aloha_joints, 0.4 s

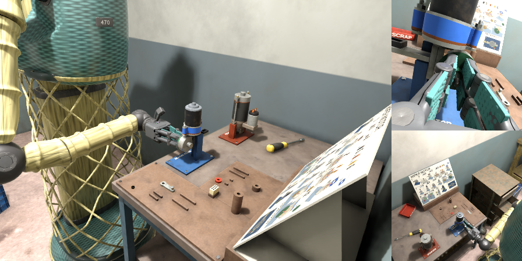R joints 26 22 83 115 -67 97 90, 469 94 75, 100 0 0, 0 -100 0, 12. Torso joints 820. Base. Camera 1003 -466 490, -57 69 -43, 75 66 6
[0.449, 0.387, 1.453, 2.007, -1.169, 1.689, 1.567, 0.10, 0.820, 0.000, 0.000, 0.000]

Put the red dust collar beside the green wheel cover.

[0.447, 0.386, 1.451, 2.007, -1.172, 1.692, 1.566, 0.23, 0.820, 0.000, 0.000, 0.000]
